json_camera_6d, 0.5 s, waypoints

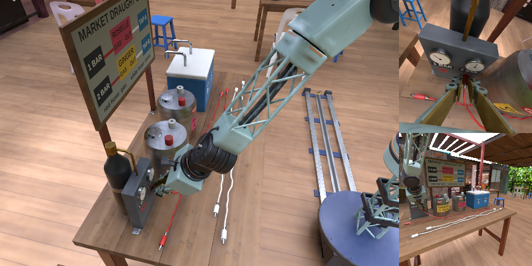R -142 191 884, -54 41 74, 22 -78 59, 16. Camera 851, 1 -73 -68
{"arm": {"position": [-0.142, 0.191, 0.884], "rotation": [-0.816, -0.476, -0.326, 0.216, -0.776, 0.592], "gripper": 0.016}}

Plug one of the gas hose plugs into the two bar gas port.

{"arm": {"position": [-0.144, 0.191, 0.884], "rotation": [-0.813, -0.479, -0.332, 0.217, -0.777, 0.590], "gripper": 0.032}}
